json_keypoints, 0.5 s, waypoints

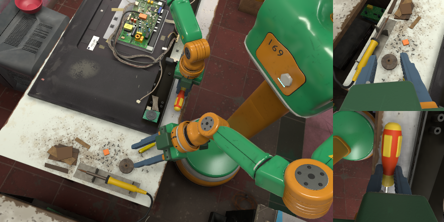R 244 -145 20, -1 1 -100, 73 -69 -1, 17. L 479 8 117, 67 -21 -71, -29 -96 1, 38. Camera 546 141 771, -27 -30 -92, -88 45 11
{"right": {"points": [244.8, -145.3, 140.4, 230.5, -132.0, 20.6, 257.5, -157.4, 20.3]}, "left": {"points": [399.3, 33.1, 202.5, 471.1, -19.4, 117.0, 487.7, 35.7, 116.6]}}

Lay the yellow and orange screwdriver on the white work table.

{"right": {"points": [244.6, -145.1, 140.7, 236.5, -137.6, 20.8, 251.1, -151.3, 20.7]}, "left": {"points": [399.6, 33.4, 202.2, 470.5, -21.1, 116.6, 488.5, 36.8, 116.1]}}
